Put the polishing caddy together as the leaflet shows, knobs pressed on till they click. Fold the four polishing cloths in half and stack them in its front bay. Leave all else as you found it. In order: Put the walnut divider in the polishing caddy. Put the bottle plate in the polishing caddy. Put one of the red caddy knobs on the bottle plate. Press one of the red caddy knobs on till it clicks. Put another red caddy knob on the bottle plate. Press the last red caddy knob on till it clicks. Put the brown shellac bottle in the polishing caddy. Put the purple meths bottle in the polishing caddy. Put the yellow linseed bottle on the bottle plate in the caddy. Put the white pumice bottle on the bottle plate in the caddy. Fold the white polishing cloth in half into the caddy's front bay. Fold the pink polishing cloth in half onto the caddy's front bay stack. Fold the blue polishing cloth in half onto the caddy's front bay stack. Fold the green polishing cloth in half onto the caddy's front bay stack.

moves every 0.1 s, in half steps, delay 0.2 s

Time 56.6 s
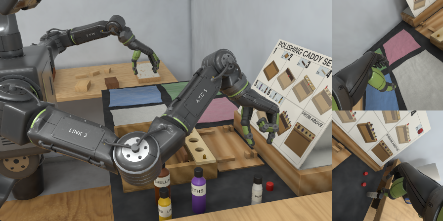C522 R557603449505597475598501521018t515524624i515570626m506543574r490540566l479539560e482587407 L474598604500600500402500480065t515493624i521413625m504413625r487413622l472410609e377567617

R525552518
R520554516
R513552510
R506548504
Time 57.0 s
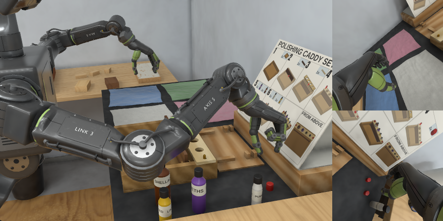C522 R563614455505597475598501521018t515524624i515570626m506543574r490540566l479539560e483591413 L474598604500600500402500480065t515493624i521413625m504413625r487413622l472410609e377567617

R503544501
R500540500
R499536498
R498532496
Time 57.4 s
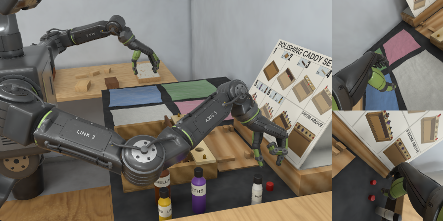C522 R565624456505597475598500521018t515524624i515570626m506543574r490540566l479539560e482595414 L474598604500600500402500480065t515493624i521413625m504413625r487413622l472410609e377567617

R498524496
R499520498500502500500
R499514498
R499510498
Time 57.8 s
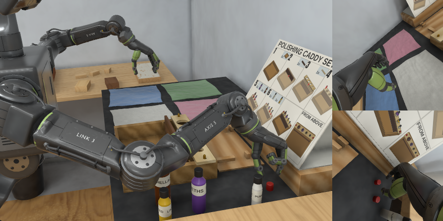C522 R565631456505597475598500521018t515524624i515570626m506543574r490540566l479539560e481598414 L474598604500600500402500480065t515493624i521413625m504413625r487413622l472410609e377567617

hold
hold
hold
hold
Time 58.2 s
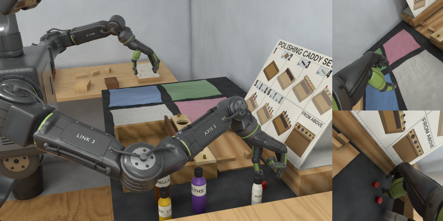C522 R565633456505597475598500520018t515524624i515570626m506543574r490540566l479539560e481598414 L474598604500600500402500480065t515493624i521413625m504413625r487413622l472410609e377567617

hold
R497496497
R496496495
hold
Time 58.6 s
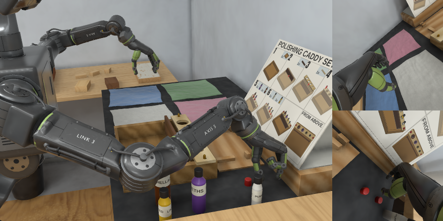C522 R565633456505597475598500520018t515524624i515570626m506543574r490540566l479539560e481598414 L474598604500600500402500480065t515493624i521413625m504413625r487413622l472410609e377567617

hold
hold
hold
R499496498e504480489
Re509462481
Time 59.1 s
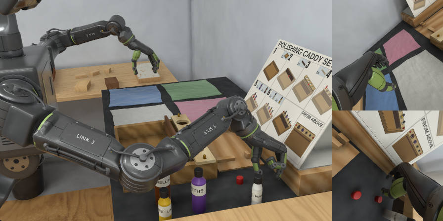C522 R565633456505597475598500520018t515524624i515570626m506543574r490540566l479539560e481599414 L474598604500600500402500480065t515493624i521413625m504413625r487413622l472410609e377567617

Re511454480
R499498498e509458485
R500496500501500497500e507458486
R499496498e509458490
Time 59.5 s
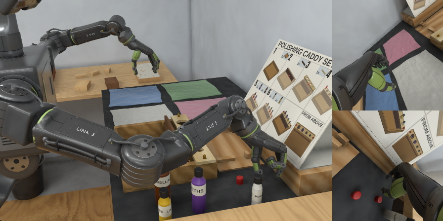C522 R565633456505597474598501520018t515524624i515570626m506543574r490540566l479539560e483590410 L474598604500600500402500480065t515493624i521413625m504413625r487413622l472410609e377567617

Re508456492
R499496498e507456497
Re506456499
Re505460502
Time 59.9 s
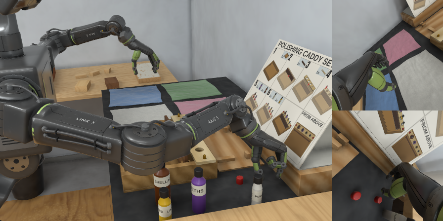C522 R565633456505597475598500520018t515524624i515570626m506543574r490540566l479539560e484581408 L474598604500600500402500480065t515493624i521413625m504413625r487413622l472410609e377567617

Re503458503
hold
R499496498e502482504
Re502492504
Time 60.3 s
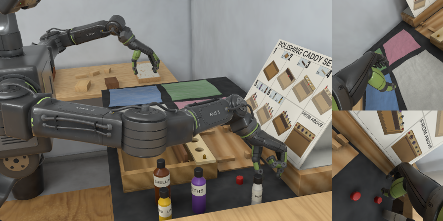C522 R565633456505597475598500520018t515524624i515570626m506543574r490540566l479539560e485573408 L474598604500600499402500480065t515493624i521413625m504413625r487413622l472410609e377567617

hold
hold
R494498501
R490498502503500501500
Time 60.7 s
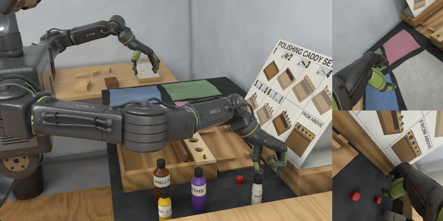C522 R565633456505597475598500520018t515524624i515570626m506543574r490540566l479539560e485572408 L474598604500600500402500480065t515493624i521413625m504413625r487413622l472410609e377567617

R485496504504500500500
R481496506507500501500
R476494510509500501500
R472494510509500501500
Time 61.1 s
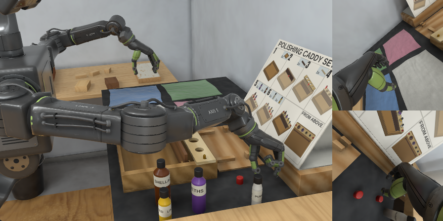C522 R562633457505597478598500520018t515524624i515570626m506543574r490540566l479539560e485572406 L474598604500600499402500480065t515493624i521413625m504413625r487413622l472410609e377567617

R471494513510500502500
R469494513510500502500
R467494514510500502500
R467494514512500502500
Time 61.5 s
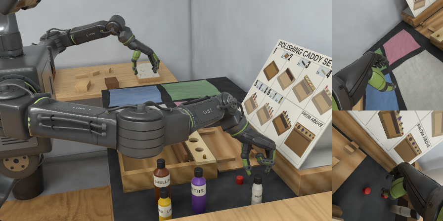C522 R556632461503599484598500520018t515524624i515570626m506543574r490540566l479539560e483572402 L474598604500600499402500480065t515493624i521413625m504413625r487413622l472410609e377567617

R471496513510500502500
R474500511510500502500
R479506507
R485512504503500501500
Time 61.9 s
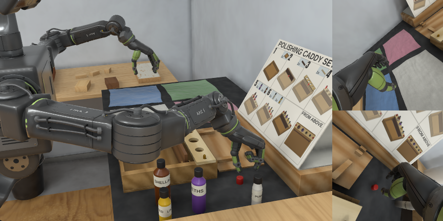C522 R550632464502600492598500520018t515524624i515570626m506543574r490540566l479539560e482572399 L474598604500600499402500480065t515493624i521413625m504413625r487413622l472410609e377567617

R488516503
R492514501
R496510500
R497506499
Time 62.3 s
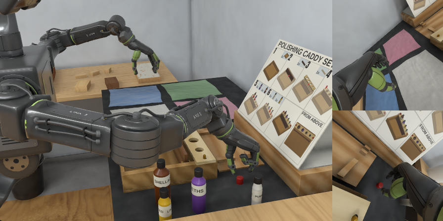C522 R547635465501600493598500520018t515524624i515570626m506543574r490540566l479539560e481574398 L474598604500600500402500480065t515493624i521413625m504413625r487413622l472410609e377567617

R497502499
R497500499
hold
hold
R499500498
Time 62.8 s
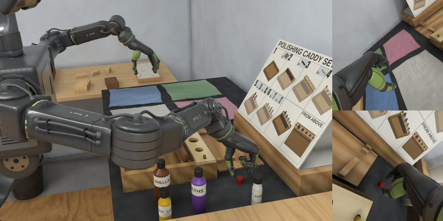C522 R547636465501600493598500520018t515524624i515570626m506543574r490540566l479539560e482574399 L474598604500600500402500480065t515493624i521413625m504413625r487413622l472410609e377567617

R497504499
R497508497
R495512498
R497512497
R497510497e500500500
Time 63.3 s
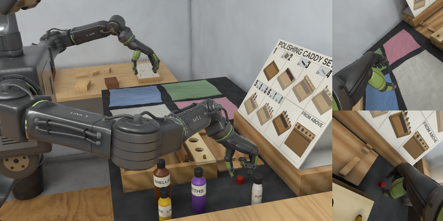C522 R547637465501600493598500520018t515524624i515570626m506543574r490540566l479539560e481575399 L474598604500600500402500480065t515493624i521413625m504413625r487413622l472410609e377567617

R497508497e500498500
R497506499
R497506497
R497506497
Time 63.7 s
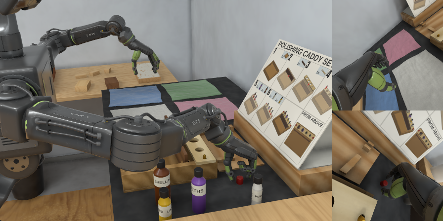C522 R546640465501600493598500520018t515524624i515570626m506543574r490540566l479539560e481576399 L474598604500600500402500480065t515493624i521413625m504413625r487413622l472410609e377567617

hold
hold
hold
Rt500505500i500494500
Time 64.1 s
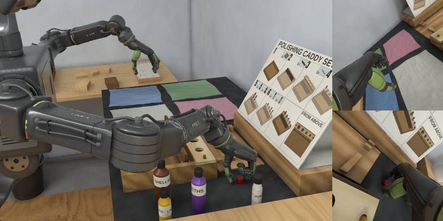C522 R546641465501600493598500520018t515524624i515570626m506543574r490540566l479539560e481576399 L474598604500600500402500480065t515493624i521413625m504413625r487413622l472410609e377567617

R499498498
Rt500505500i500494500
Rt500504500i500494500
Rt500504500i501494500
Rt500504500i501493500
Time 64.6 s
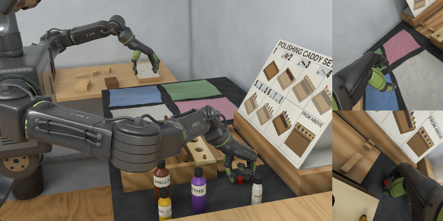C522 R546641465501600493598500520009t515529624i515563626m506543574r490540566l479539560e481576399 L474598604500600500402500480065t515493624i521413625m504413625r487413622l472410609e377567617

Rt501503499i501495498l500500499
Rt501512496i502488495m500500498r500501498l500500498
Rt502520493i503481492m500500497r500500497l501500497
Rt502522492i503481492m500500497r500500497
